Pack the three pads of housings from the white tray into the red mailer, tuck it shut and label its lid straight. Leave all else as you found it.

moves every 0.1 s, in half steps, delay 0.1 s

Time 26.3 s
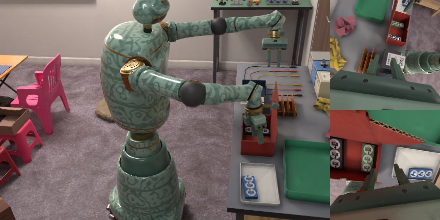C532 R581735556517598496526491404049e509660523 L615697648491584447402501518033e557667710

R482500445503462503500
R481500443503460503500
R483500444503460503500
R483500444503462503500e470506480
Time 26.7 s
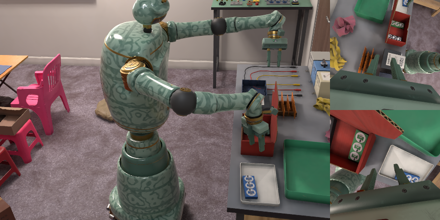C532 R578735543516599502552493415049e501663517 L615697648491584447402501518033e557667710

R483498442503462503500
R483498442503462503500
R483500442503460503500
R482502445503460503500
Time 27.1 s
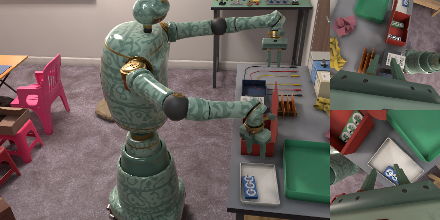C532 R575735531513599508573496432049e496665513 L615697648491584447402501518033e557667710

R482510447503462501500
R481518449503462501500
R480524452503460503500
R481530454503460503500
